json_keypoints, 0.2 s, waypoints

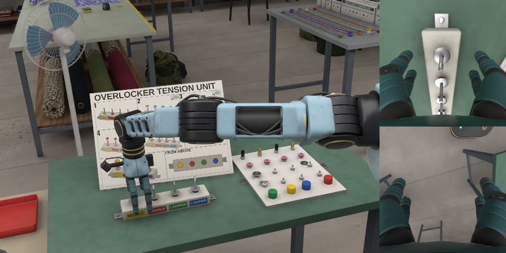R 361 -307 279, 0 0 -100, 0 100 0, 112, tips 19 -66 131, 19 66 131, -19 66 131, -19 -66 131. L 286 700 52, 0 0 -100, 96 28 0, 97, tips 19 58 133, 19 -55 134, -19 -56 134, -19 56 134. Base. Camera -801 492 770, 90 5 -42, 3 -100 -5
{"right": {"points": [360.8, -306.7, 399.3, 360.6, -372.6, 279.3, 360.6, -240.9, 279.3], "thumb": [18.6, -65.9, 131.2], "index": [18.6, 65.7, 131.2], "middle": [-18.6, 65.7, 131.2], "ring": [-18.6, -65.7, 131.2]}, "left": {"points": [286.4, 700.9, 171.6, 342.5, 716.9, 51.5, 230.2, 684.0, 51.7], "thumb": [18.6, 58.2, 133.2], "index": [18.6, -55.0, 133.6], "middle": [-18.6, -55.6, 133.9], "ring": [-18.6, 56.1, 133.8]}, "base": [0.0, 0.0, 0.000]}

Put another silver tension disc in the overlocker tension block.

{"right": {"points": [360.7, -306.7, 399.3, 360.6, -372.5, 279.2, 360.6, -240.8, 279.3]}, "left": {"points": [286.4, 700.9, 171.6, 349.5, 718.9, 51.5, 223.2, 681.9, 51.7], "thumb": [18.6, 65.9, 131.2], "index": [18.6, -66.3, 130.8], "middle": [-18.6, -66.1, 130.8], "ring": [-18.6, 66.5, 130.6]}, "base": [-0.1, 0.1, 0.000]}
